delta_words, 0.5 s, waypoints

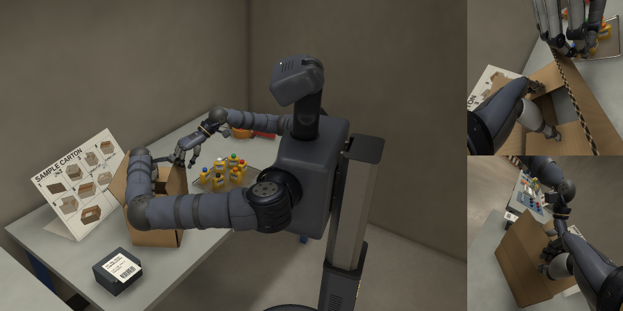R -196 825 1226, -23 96 -14, -82 -27 -50, 10, tips 15 34 125, 21 59 126, 4 60 125, -12 59 121, -28 63 109. L -322 891 1198, -1 100 1, 9 1 -100, 96, tips 14 12 123, 21 -105 125, 5 -107 125, -13 -107 122, -28 -105 102. Base. Camera 1088, -1 54 84, 100 2 0

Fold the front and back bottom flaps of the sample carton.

R right 3 up 37 away 7 ccw 3t500499500i500500500m500499500r500501501l500500500 L down 2 near 1 tipaway 0t503500500i500499500m501502500r500500500l500500500 B500500500
